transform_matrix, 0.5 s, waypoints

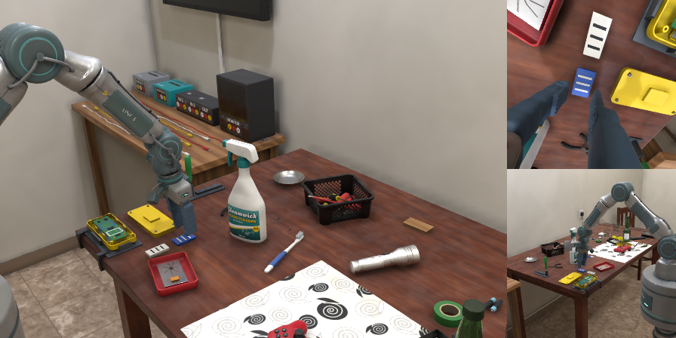R 473 -408 44, 16 -4 -99, 72 69 9, 37. Base. Camera -763 -755 780, 90 11 -42, 9 -99 -5
matrix: -0.679 0.716 0.161 0.473 0.720 0.692 -0.040 -0.408 -0.140 0.089 -0.986 0.044; gripper: 0.037
base: 0.000 0.000 0.000

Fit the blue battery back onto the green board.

matrix: -0.678 0.716 0.164 0.473 0.722 0.692 -0.034 -0.408 -0.138 0.095 -0.986 0.016
